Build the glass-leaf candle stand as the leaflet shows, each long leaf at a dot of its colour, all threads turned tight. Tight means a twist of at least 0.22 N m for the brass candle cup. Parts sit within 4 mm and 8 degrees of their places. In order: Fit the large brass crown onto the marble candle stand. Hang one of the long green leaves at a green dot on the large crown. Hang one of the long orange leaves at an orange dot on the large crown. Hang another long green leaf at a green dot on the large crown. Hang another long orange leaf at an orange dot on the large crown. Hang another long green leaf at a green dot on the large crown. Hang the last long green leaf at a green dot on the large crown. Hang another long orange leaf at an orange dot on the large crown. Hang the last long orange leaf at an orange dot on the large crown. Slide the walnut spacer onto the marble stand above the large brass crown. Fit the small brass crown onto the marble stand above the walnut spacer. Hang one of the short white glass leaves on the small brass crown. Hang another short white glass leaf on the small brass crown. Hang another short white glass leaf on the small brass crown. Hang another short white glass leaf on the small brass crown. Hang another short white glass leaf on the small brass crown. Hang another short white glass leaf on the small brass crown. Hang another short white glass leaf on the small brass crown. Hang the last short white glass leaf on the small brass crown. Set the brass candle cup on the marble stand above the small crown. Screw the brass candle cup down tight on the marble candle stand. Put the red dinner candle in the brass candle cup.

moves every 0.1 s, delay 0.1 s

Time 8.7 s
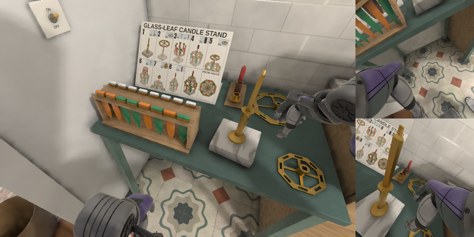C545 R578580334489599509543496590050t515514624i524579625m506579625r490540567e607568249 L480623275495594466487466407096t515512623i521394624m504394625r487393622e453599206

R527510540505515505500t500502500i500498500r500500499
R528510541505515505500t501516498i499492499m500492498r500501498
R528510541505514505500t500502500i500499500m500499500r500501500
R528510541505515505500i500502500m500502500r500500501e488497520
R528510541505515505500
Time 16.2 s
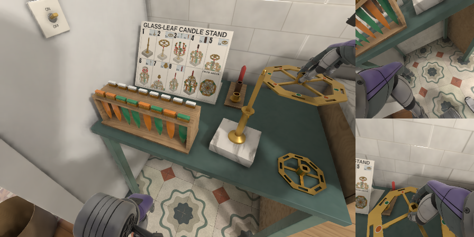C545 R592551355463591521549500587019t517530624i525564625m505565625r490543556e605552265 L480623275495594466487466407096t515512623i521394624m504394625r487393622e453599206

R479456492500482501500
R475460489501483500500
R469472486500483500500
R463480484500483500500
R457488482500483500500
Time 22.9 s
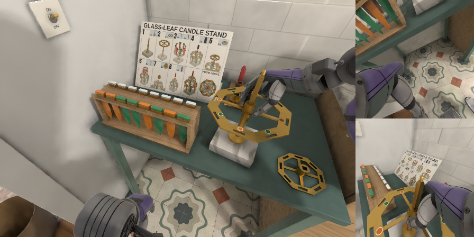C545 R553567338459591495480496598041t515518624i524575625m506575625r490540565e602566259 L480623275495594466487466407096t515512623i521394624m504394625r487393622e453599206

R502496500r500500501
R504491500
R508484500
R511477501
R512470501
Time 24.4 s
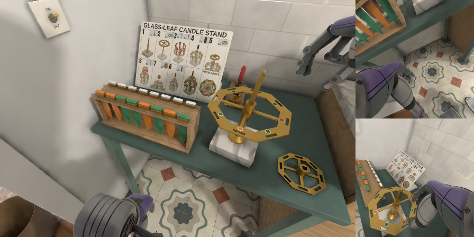C545 R574539321484599499486499599041t515519624i524575625m506575625r490540566e617544253 L480623275496594466487466407096t515512623i521394624m504394625r487393622e453599206

R528519462500502491500
R525518466500502492500
R522516471499502493500
R515511480499501495500
R509506487500500496500
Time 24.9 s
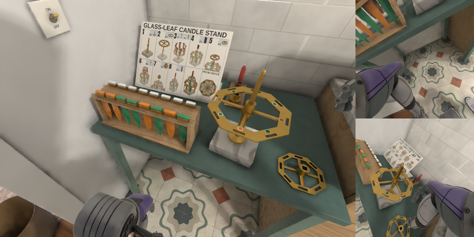C545 R587548304498600500489500599041t515519624i524575625m506575625r490540566e626540228 L480623275496594466487466407096t515512623i521394624m504394625r487393622e453599206

R504503494
hold
hold
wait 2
Lr500502500
Li501500500m501500500r500520501
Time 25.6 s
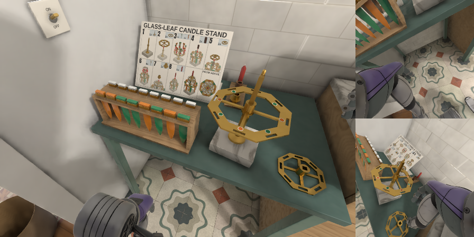C545 R588549303500600500489500599041t515519624i524575625m506575625r490540566e626539224 L480623275495594466487466407096t515512623i521394624m504394625r487394622e453599206

Li502500500r501551487
Li502500500m502500500r502561457
Lr502540448
hold
Lr501501488
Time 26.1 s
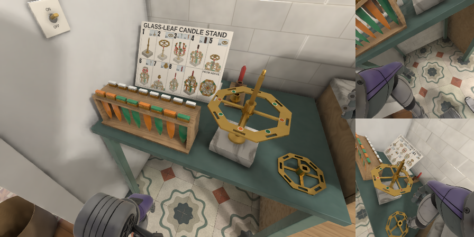C545 R588549303500600500489500599041t515519624i524575625m506575625r490540566e626539224 L480623275495594466487466407096t515512623i523394624m506394625r490460571e453599206

Lr500500495
hold
R501496500e500494499 L500497500e492498505
R501490500e501487498 L500491501e482494510
R500484500e500482498 L500485501e478488512
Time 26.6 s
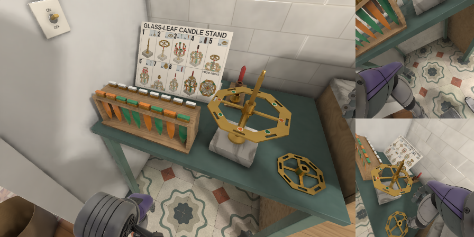C545 R589548303500600500489500599041t515519624i524575625m506575625r490540566e626538224 L480623276495594467486466407096t515512623i523394624m506394625r490460567e450600208

R499480500e500480500 L500480501e479484513
R500475500e499479502 L500475501500500500500e481482515
R500472500e499479504 L500472501e482481516
R500475500e499479502 L500475500e485480512
R500478500e499479499 L500478500e490479507
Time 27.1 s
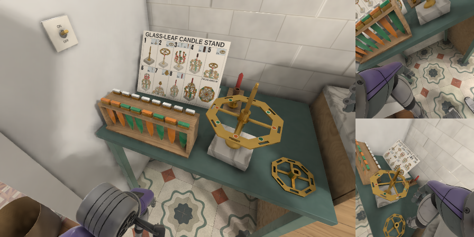C545 R589546305499600500489500599041t515519624i524575625m506575625r490540566e626537228 L480621279495594467487467407096t515512623i523394624m506394625r490460567e440601218

R500476500501500500500e499479500 L500477500500500500500e495479504
R500476500e499480500 L500477501e499479502
R500478500e499480499 L500479501e500479500
R500479500e499479499 L500479500e499478499
R500478499e498478499 L500477500501500500500e499477499
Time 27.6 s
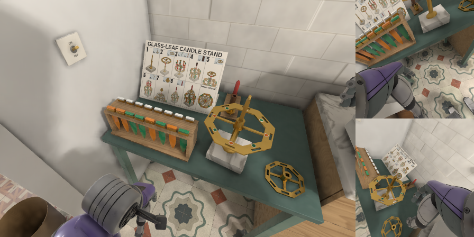C545 R589546309499600501489499599041t515519624i524575625m506575625r490540566e626539231 L481621283495594467487467407096t515512623i523394624m506394625r490460567e439602223

R500478499e498478498 L500478500e499477499
R500480500e498480498 L500480500e499478499
R500480500e497480498 L500481500e499477499
R500480500e497480498 L500481500e499477498
R500483500e496481497 L500482499e499477497
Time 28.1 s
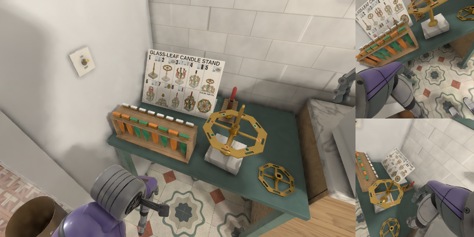C545 R590548314499600501489499599041t515519624i524575625m506575625r490540566e625540236 L482623289495595468487467406096t515512623i523394624m506394625r490460567e440603229

R500488501e496482495 L500486499499500500500e498477495
R500496501499500500500e497488496 L500494498e498483495
R500501501 L500499498499500500500
R499503501499500500500 L500501498499500500500
R500499500
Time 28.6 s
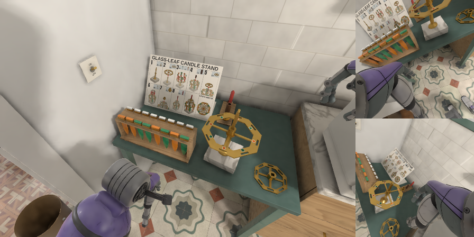C545 R591553320499600499489501599041t515519624i524575625m506575625r490540566e625543240 L482627292495594466487465407096t515512623i523394624m506394625r490460567e440603232

L500498501
hold
B500499500
B501495500
B502488500
B503481501
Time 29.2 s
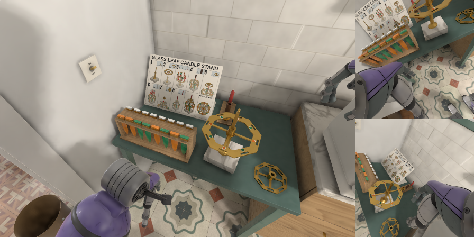C545 R591552320500600499489501599041t515519624i524575625m506575625r490540566e626543240 L482627292495594466487466407096t515512623i523394624m506394625r490460567e441603232

B504475501
B504471500
B505468500
B505467501
B505468501
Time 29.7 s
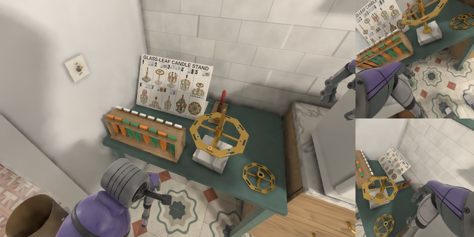C545 R591552320500600499489501599041t515519624i524575625m506575625r490540566e627543240 L482627292495594466487466407096t515512623i523394624m506394625r490460567e442603232

B504470501
B504474500
B503480500
B502487500
B501494500
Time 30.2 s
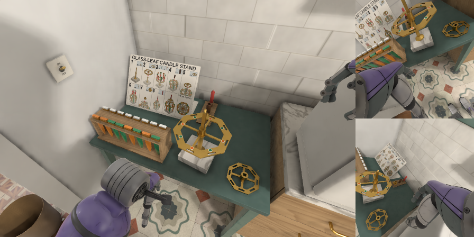C545 R591552320499600499489501599041t515519624i524575625m506575625r490540566e625543240 L482627292495594466487466407096t515512623i523394624m506394625r490460567e440603232

hold
hold
hold
hold
L500499503t500499500i500503501m500501500
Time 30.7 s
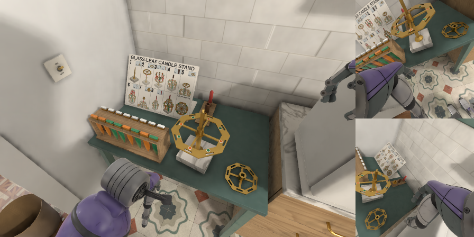C545 R591552320499600499489501599041t515519624i524575625m506575625r490540566e625543240 L482627292495594466487466407096t515512623i523394624m506394625r490460567e440603232

R500500500 L499498506501501499500t500494501i500510501m500507500
L499496512502501498500t500489501i500514501m500512500
L499494517502501497500t500485501i501512500m500512500
L498493521503502497500t500488500i501511500m500512500
L498493523503503496500t500488500i500511500m500512500
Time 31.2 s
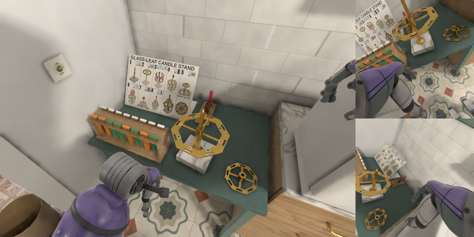C545 R591552320499600499489501599041t515519624i524575625m506575625r490540566e625543240 L482625298498595469484469406075t515498624i524410626m506407625r490460567e440603237

L498492524503503496500t500487500i500511500m500512500
L497492525503502496500t500487500i500511500m500512500
L498492524504502496500t500490500i500512500m500512500
L498492524504502496500t500491500i500506500m500512500
L497492524503502496500t500493500i500505500m500505500
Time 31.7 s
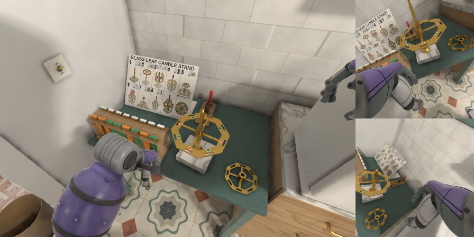C545 R591552320499600499489501599041t515519624i524575625m506575625r490540566e625543240 L481620312503597475477476406038t515481624i524429626m506427625r490460567e439602246

L498493524503502496500t500497500m500504500
L498493524504502496500t500501500m500501500
L497492524504503496500t500493499i499505499m500505499r500500498
L497492524503503496500t500498500i500501500m500501500r500500499
L498492524503502496500
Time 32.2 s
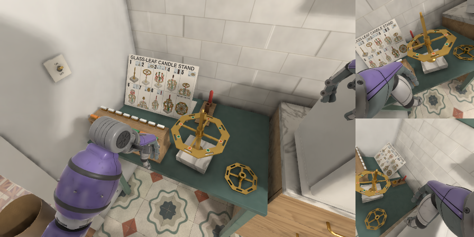C545 R591552320499600499489501599041t515519624i524575625m506575625r490540566e625543240 L479616325509598480471483406025t515473624i523434625m506434625r490460566e439601255

L498492524504502496500
L498492524504502496500i500499500m500499500
L498492524503502496500
L498492524503502496500
L498493524504502496500
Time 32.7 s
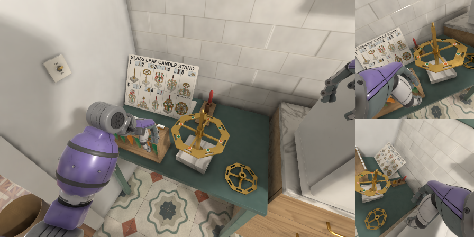C545 R591552320499600499489501599041t515519624i524575625m506575625r490540566e625543240 L479612339516598485466491406027t515474624i524432626m506432625r490460565e439598264

L497493524504502496500
L498495522503502497500
L498498519503502497500
L498504513
L499509508501501499500
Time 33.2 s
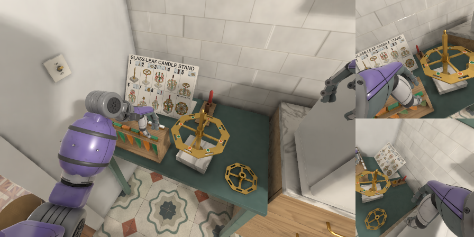C545 R591552320499600499489501599041t515519624i524575625m506575625r490540566e625543240 L478610351522597490462499407027t515474624i524432626m506432625r490460565e439595270

L500513503
L500516501
L500517500
L500515500
L500513499
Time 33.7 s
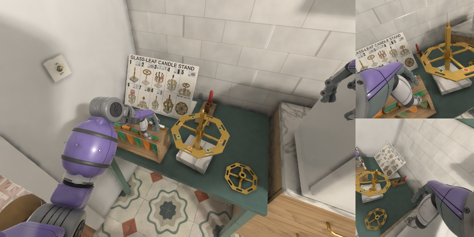C545 R591552320499600499489501599041t515519624i524575625m506575625r490540566e625543240 L477617352522597490462499408027t515474624i524432626m506432625r490460565e439596268

L500511499
L500508500
L500506500
L500504500
hold
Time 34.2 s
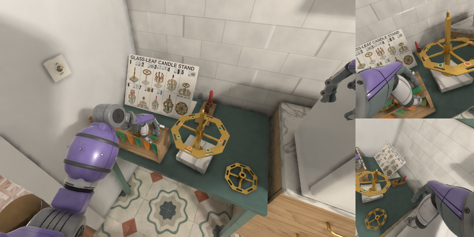C545 R591552320499600499489501599041t515519624i524575625m506575625r490540566e625543240 L477622352522597490462499408027t515474624i524432626m506432625r490460565e439597266

hold
hold
L500501501501500500500t500495500i500505500m500505500
L499502502t500495499i500503499m500502499
Lt500498500i500502500m500501500
Lt500496500i500505500m500504500
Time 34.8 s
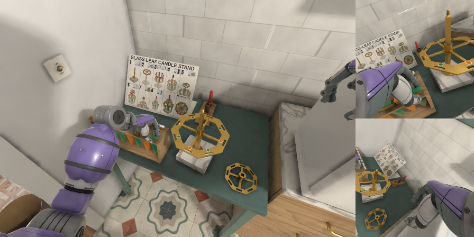C545 R591552320499600499489501599041t515519624i524575625m506575625r490540566e625543240 L477623353522597491462500408020t515470624i524436625m506435625r490460565e439597266

Li500504500
Lt500496500i500505500m500505500
Lt500496500i500505500m500505500
Lt500496500i500505500m500504500
Lt500501500i500501500m500505500
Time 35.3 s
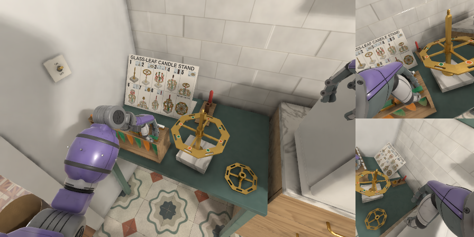C545 R591552320499600499489501599041t515519624i524575625m506575625r490540566e625543240 L477623353522597491462500408010t515466625i524442626m506441625r490460565e439597266

Lt500496498i499503499m500501499
Lt501490497i499505498m500503498r500499498
Lt501484495i499507497m500505497r500500497
hold
L500499500i498507497m499506497r500500497
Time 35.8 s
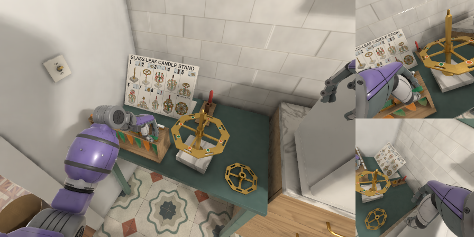C545 R591552320499600499489501599041t515519624i524575625m506575625r490540566e625543240 L477623353522597491462500408008t515465624i524443625m507442625r490460563e439597266

L500496500r500500497
L500491500
L500480500t502487496r500499497
L500469500
L500459500e501493514
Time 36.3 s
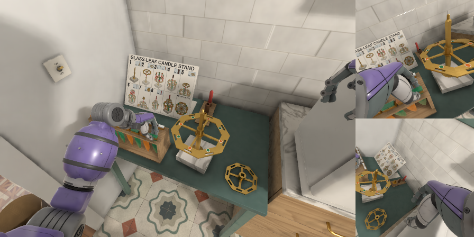C545 R591552320499600499489501599041t515519624i524575625m506575625r490540566e625543240 L477617353522597491462500408008t515465624i523442625m506442625r490459559e438596269

L500452500r500499498
L501449501
L503450502499498499500
L509453505499495499500
L516458510500491500500
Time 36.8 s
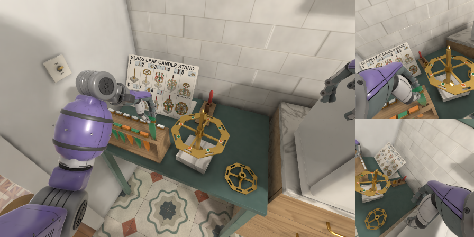C545 R591552320499600499489501599041t515519624i524575625m506575625r490540566e625543240 L478591353523597492464500407008t515465624i523442625m506442625r490458556e440589281

L525466516500487500500e518482527
L533476521500484500500e517481526
L539486524500482500500e514479525
L543492526500482500500e513476524
L544497527501482500500e515473524
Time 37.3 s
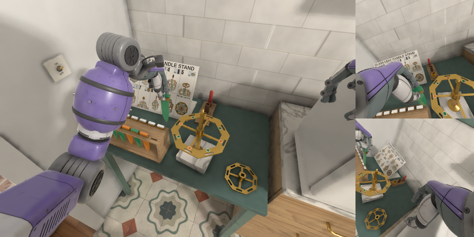C545 R591552320500600499489501599041t515519624i524575625m506575625r490540566e625543240 L495577364524597497491499400008t515465624i523442625m506442625r490458556e449577296

L544500527501481500500e519471523
L539504525501483500500e521473519
L533506521501486499500e523479512
L521509513501490499500
L511511507501494500500
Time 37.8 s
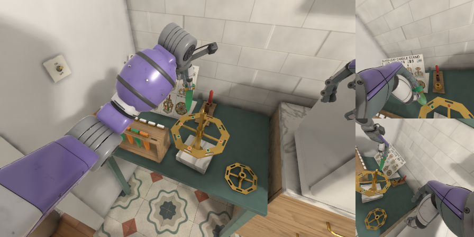C545 R591552320500600499489501599041t515519624i524575625m506575625r490540566e625543240 L515578377524597505521500402008t515465624i523442625m506442625r490458556e460565304

L505510503500497500500
L502506501
L500503500
hold
L500500500
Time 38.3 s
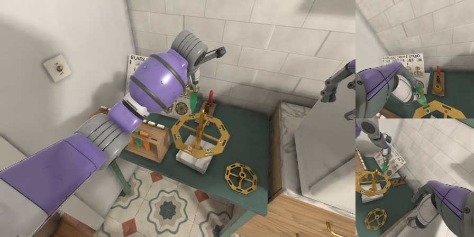C545 R591552320499600499489501599041t515519624i524575625m506575625r490540566e625543240 L517581379523597506525500403008t515465624i523442625m506442625r490458556e462565304

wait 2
L500501500
L500502500500501500500
L500503500
L500504501499501500500
L500505501499501500500t501486496i499507498r500499499
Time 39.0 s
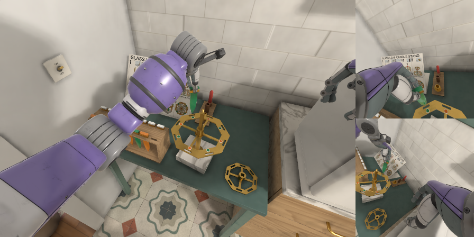C545 R591552320499600499489501599041t515519624i524575625m506575625r490540566e625543240 L517582379523597506524500403008t515465624i523442625m506442625r490458556e461566303

L500505500
L500506499
L500506500
L500505500
L500503500
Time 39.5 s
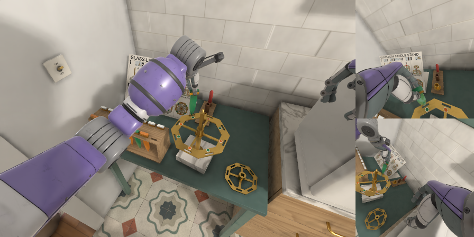C545 R591552320499600499489501599041t515519624i524575625m506575625r490540566e625543240 L517585379523597505524499403008t515464624i523442625m506442625r490457556e461567303

hold
hold
L500503500
L500507500500500499500
L499515500
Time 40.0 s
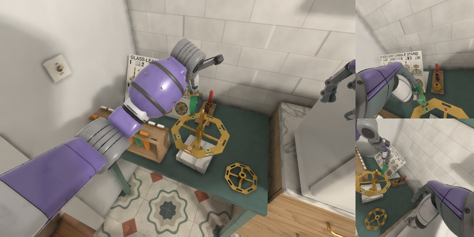C545 R591552320499600499489501599041t515519624i524575625m506575625r490540566e625543240 L517587379524597505524499403008t515464624i523442625m506442625r490457556e461568302

L499523500499500499500
L500530500
L501533500
L500535499
L500534499
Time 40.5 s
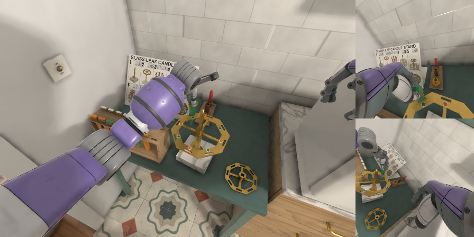C545 R591552320499600499489501599041t515519624i524575625m506575625r490540566e625543240 L517603379525597504524498403007t515464624i523442625m506442625r490457556e461574298

L500527500
L500520500e498504497
L500511500
L499506500
hold
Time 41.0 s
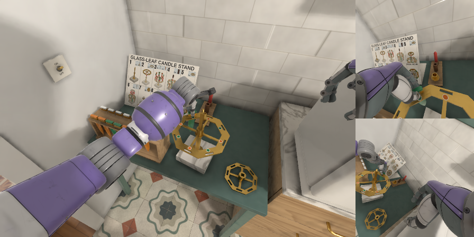C545 R591552320499600499489501599041t515519624i524575625m506575625r490540566e625543240 L517613379525597504524498403008t515464624i523442625m506442625r490457556e460576296

hold
hold
L500500500t500493498i500504499m500503499
L500501500t500501500i500501500m500501500
Li500499500m500499500
Lt500501500i499498500m500498500
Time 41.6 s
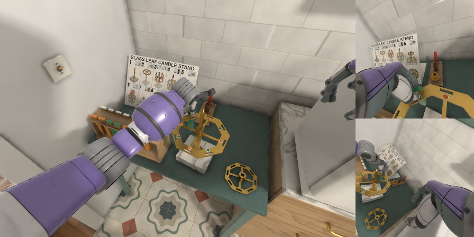C545 R591552320499600499489501599041t515519624i524575625m506575625r490540566e625543240 L517613379525597504524498403010t515466625i524442626m506441625r490457556e460576296

Lt500501500i500497500m500497500
L500500500t500502500i500497500m500497500
L500497500t500508500i500492500m500492500r500502504
L500493500m500494500r500501505
L500487500r500501505
L500483500r500501506
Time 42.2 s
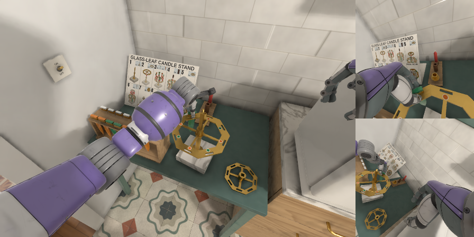C545 R591552320499600499489501599041t515519624i524575625m506575625r490540566e625543240 L517611378525597504524498403026t514474625i523433626m506433625r490458560e460576297

L500481500
L500482500r500501504
L500486500
L500491500
L500495500
